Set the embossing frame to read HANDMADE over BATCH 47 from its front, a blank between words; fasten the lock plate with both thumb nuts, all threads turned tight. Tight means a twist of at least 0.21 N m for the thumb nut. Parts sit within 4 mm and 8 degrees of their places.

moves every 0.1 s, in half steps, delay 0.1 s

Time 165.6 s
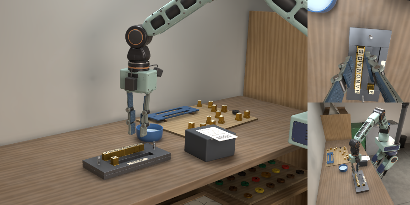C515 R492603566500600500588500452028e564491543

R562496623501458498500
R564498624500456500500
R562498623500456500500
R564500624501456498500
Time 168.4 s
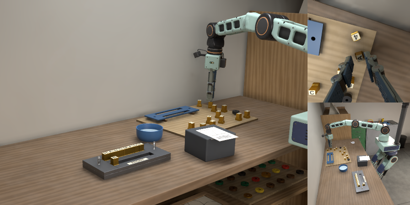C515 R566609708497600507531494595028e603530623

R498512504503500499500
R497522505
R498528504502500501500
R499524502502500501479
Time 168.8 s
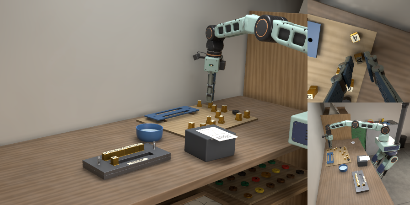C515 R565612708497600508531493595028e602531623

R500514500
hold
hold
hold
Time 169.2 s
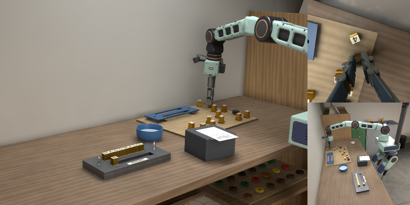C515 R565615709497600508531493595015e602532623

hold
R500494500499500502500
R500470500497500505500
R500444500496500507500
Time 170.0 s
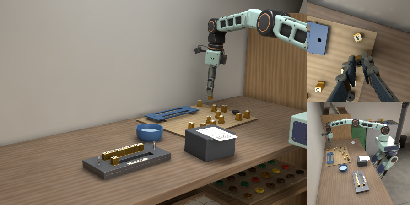C515 R564605707494600506533497594014e604527623

R471480442495520497500
R465480430496526498500
R459482415500532500500
R454484402500536500500
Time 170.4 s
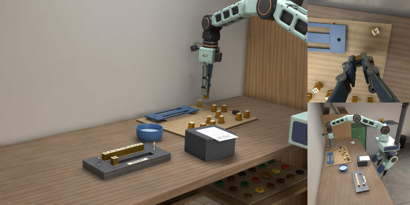C515 R557600693495600503549499587014e601512617

R446486388498538499500
R442488382498542499500
R442492382498542499500
R440496381497544501500
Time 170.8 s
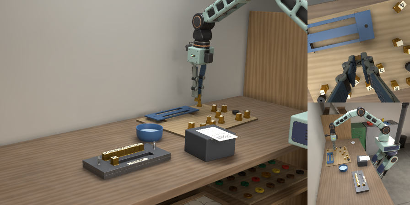C515 R545598669496600505573499568014e595494603

R440498381498544499500
R440500381498542499500
R438500377500544500500
R439500378500544500500
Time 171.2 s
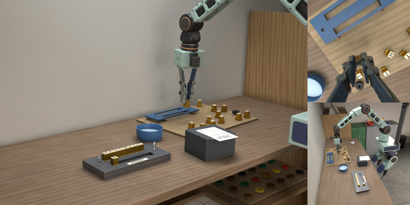C515 R534598646498600506589500545014e588485587

R442498382498542499500
R440498381497544501500
R439500380499544502500
R438500377500544500500
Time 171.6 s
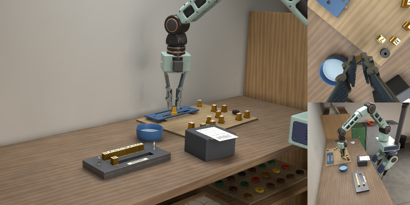C515 R520598620499600506599500514014e580481571

R439500378500544500500
R442500382500542500500
R439502378499544502500
R439502380499544502500
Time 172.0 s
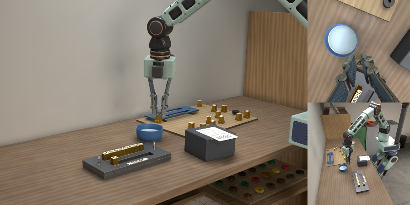C515 R505598590502600506597500477014e573482556

R440506381500542500500
R440508381498542499500
R445510390499540502500
R450510397499538502500
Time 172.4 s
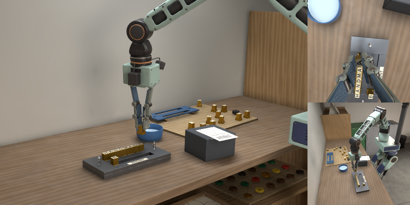C515 R492599564504600505585499447014e566489542

R455512409499534502500
R461512423499528502500
R469514439499522502500
R476514451499516502500
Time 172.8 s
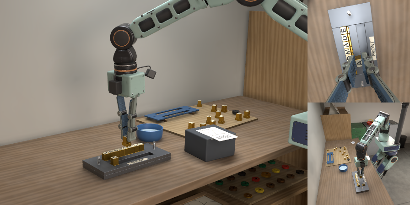C515 R483602545504600504570500428014e560497532

R484514469500510500500
R491516482500508500500
R496528491
R499536497
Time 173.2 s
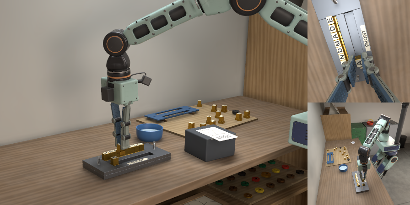C515 R480605539505600504564500423014e558502528

R500526500
hold
hold
hold
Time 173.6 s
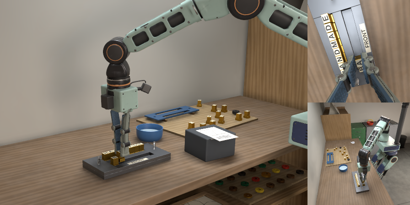C515 R480610539504600504564500423014e556505528

hold
R498500499
R497502496500498500500
R497506496
R498508499
R500510500
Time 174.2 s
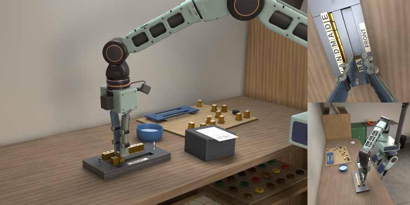C515 R479610539504600504564500423014e556506528

R500510500
R500512500
R500510500
R500506500
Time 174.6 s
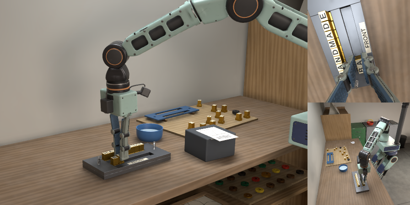C515 R479613539504600504564500423014e556507528

hold
hold
R500502500500500500514
hold
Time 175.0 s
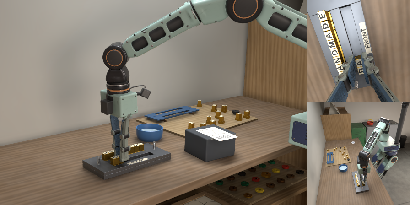C515 R479613539504600504564500423014e555507528

hold
hold
R500488500
R500468500
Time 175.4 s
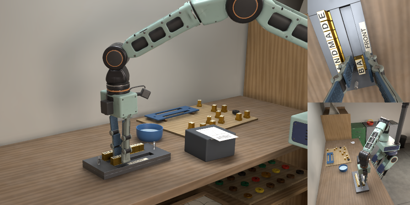C515 R479614539504600504564500423028e555507528

R500462500
R498474499498500504500
R501488503495500504500
R508488511495498506500
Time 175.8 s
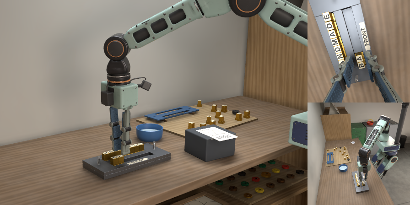C515 R479607538503600503564500424028e557503528

R518486525
R532486539497496501500
R544488554498494499500
R555488572500494500500
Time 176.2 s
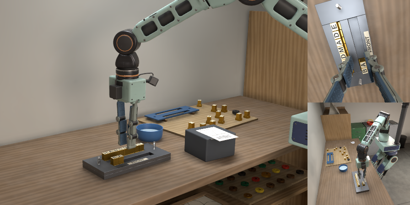C515 R484605545500600500566500425028e561496531

R567488587500492500500
R576490596501490498500
R581492603501490498500
R581496603501490498500
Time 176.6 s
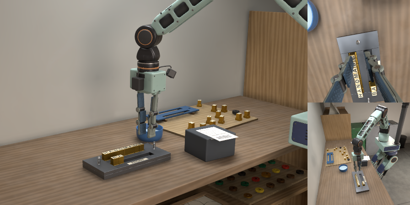C515 R499603564500600500571500430028e568486539

R582498606501490498500
R581500603501490498500
R582498606501490498500
R583498604501490498500
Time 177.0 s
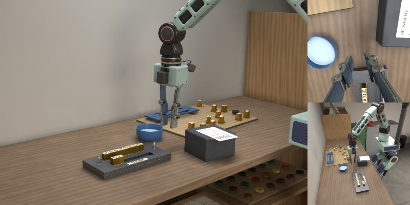C515 R518602587500600500576500436028e576478550

R581500603500490500500
R581500603500490500500
R581500603501490498500
R581498601501490498500
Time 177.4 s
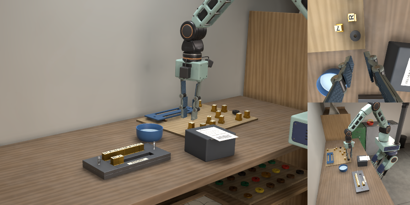C515 R533602607499600500581501441028e583475563

R581502601501490498500
R581506603501490498500
R577512599500492500500
R571514589500492500500
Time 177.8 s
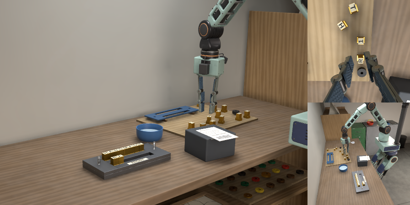C515 R553603632500600500586500448028e590476575

R562516575501492498500
R550516564501494498500
R535518545
R522520527502498501500
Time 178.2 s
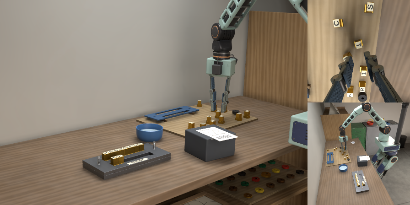C515 R566606647500600499588500452028e594479586

R510516514
R503508506
hold
R501500498
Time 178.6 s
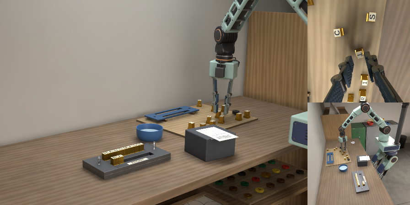C515 R568609650500600500588500453028e594482590

hold
R501506498
R504518497
R504526497
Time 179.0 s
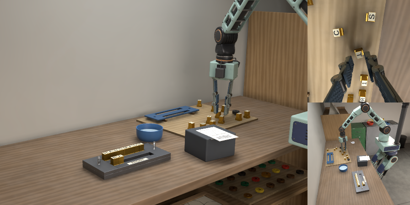C515 R568610650500600500588500453028e594482589

R503526499
R501520498500500500479
R500510500
hold
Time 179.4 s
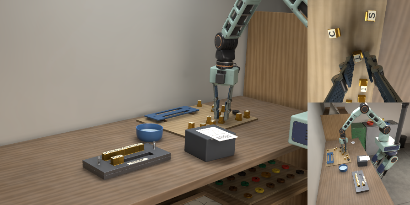C515 R569615649500600500588500453021e593484591

hold
hold
hold
R500484500
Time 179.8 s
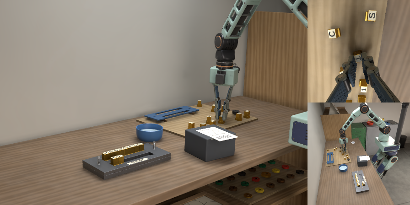C515 R568615650500600500588500453014e593484592

R500454500
R497442496500498500500
R492454489500492500500
R482468477499484497500
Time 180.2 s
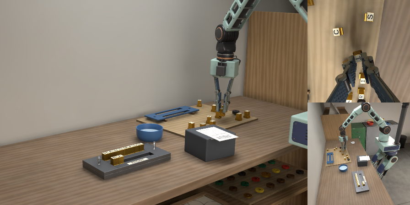C515 R568607649500600501589501454014e595480588

R470476462499474497500
R458476447500462500500
R444478430500450500500
R436482419498440499500
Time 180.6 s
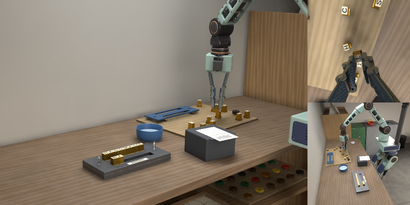C515 R561601640500600501597500476014e596476582

R426484408498432499500
R423488401498428499500
R419494399500426500500
R423500401498428499500
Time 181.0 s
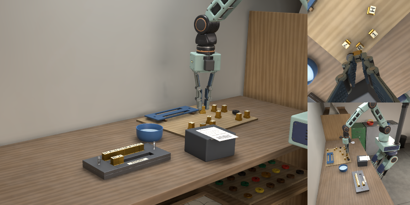C515 R545598619501600501596499528014e594472574

R423502401497430501500
R421500400497430501500
R422500403499428502500
R423502401499428502500
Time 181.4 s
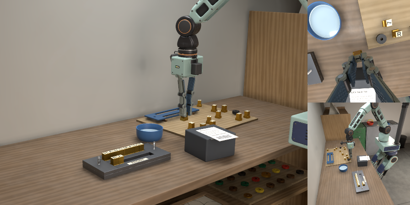C515 R527598598501600501567499574014e589473569

R420500398499426502500
R422500398500428500500
R422500403500428500500
R423504401498428499500
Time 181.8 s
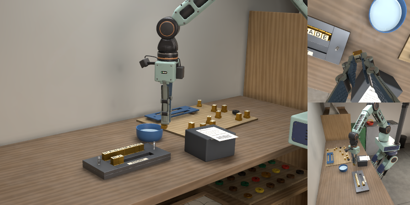C515 R510598576501600501517499598014e582477564

R422508398497428501500
R426512405499432502500
R433514413499436502500
R442514425499444502500
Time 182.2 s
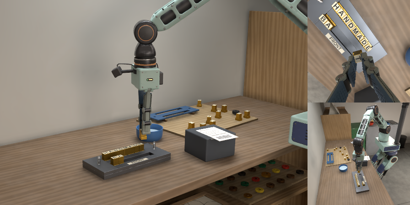C515 R496599557501600501471500596014e571486560

R453516439499456502500
R466516457499468502500
R478518473499480502500
R490524486499490502500
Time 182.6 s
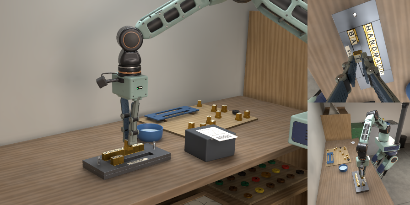C515 R484603543501600500438500579014e562495556

R496534495
R500534500
hold
hold
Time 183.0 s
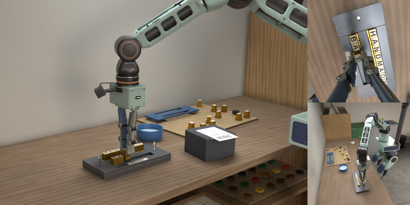C515 R483609542500600500436500577014e560499555

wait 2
R500500500
R498502499
R495504497
R496508498500498500500
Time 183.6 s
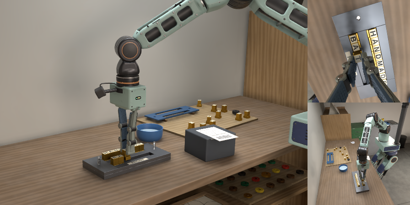C515 R483609542500600500436500577014e560500555

R498510499
R500510500
R500510500
R500510500
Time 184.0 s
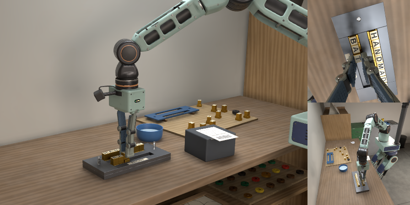C515 R483611542500600500436500577014e559501555

R500510500
hold
hold
R500504500500500500514
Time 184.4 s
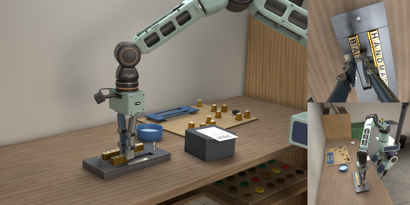C515 R483613542500600500436500577014e558502555

hold
hold
hold
R501488498
